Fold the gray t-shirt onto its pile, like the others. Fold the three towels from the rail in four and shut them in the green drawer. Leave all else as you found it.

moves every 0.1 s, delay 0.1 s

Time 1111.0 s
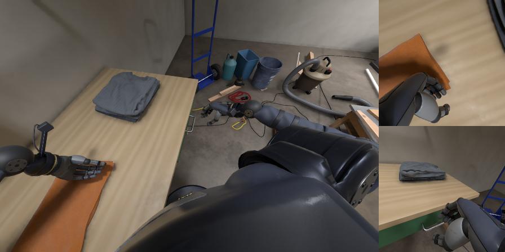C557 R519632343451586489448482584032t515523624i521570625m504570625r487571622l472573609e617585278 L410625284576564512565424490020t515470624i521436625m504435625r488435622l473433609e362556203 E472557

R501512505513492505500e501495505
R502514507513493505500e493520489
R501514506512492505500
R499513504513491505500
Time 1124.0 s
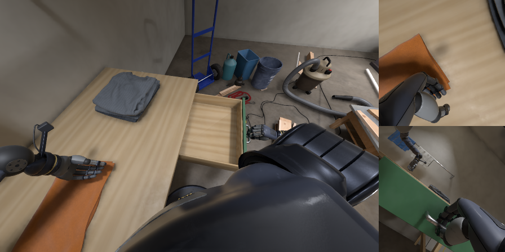C557 R587666336425564517438423514005t515537624i522556625m505557625r488558622l472553609e598608282 L410625284576564512565424490020t515470624i521436625m504435625r488435622l473433609e362556202 E472557

hold
hold
R500499499500500500500
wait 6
Rt504530486m500491496
Rt503526489i498486494m500492497r500496499
Rt501511496i499494498m500497499r500498499
Rt500499500i500501500m500501500r500501500
R500500500t500498500i501502500m500502500r500502500l500502500
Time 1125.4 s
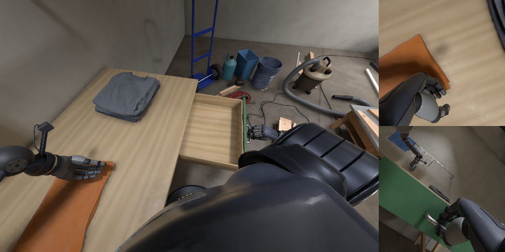C557 R587666336425564517437423514006t515536624i520557625m505557626r487558622l472553609e598608283 L410625284576564512565424490020t515470624i521436625m504435625r488435622l473433609e362556202 E472557

R500500500t500498500i501503500m500503500r500504500l500504500
Rt500497500i501504500m500504500r500504500l500505500
Rt500490500i500510500m500510500r500509500l500516500
Rt500490500i500510500m500510500r500509500
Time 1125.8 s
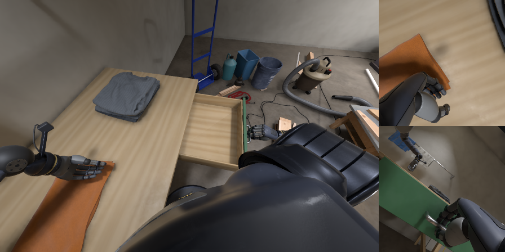C557 R587666336425564517437423514012t515533624i522560625m505560626r487562622l472556609e598608283 L410625284576564512565424490020t515470624i521436625m504435625r488435622l473433609e362556202 E472557

Ri499508500l500510500
Rl501506500
hold
hold
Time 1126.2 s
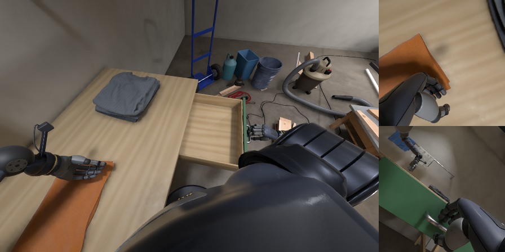C557 R587666336425564517437423514032t515523624i521570625m505570626r487571622l472571609e598608283 L410625284576564512565424490020t515470624i521436625m504435625r488435622l473433609e362556202 E472557

hold
hold
R509494498 L500497500t500508500i500493500m500493500r500493500l500493500
R518488495 L500494500t500516500i500484500m500486500r500487500l500484500
R521485495 L500493500t500519500i500481500m500482500r500481500l500484501
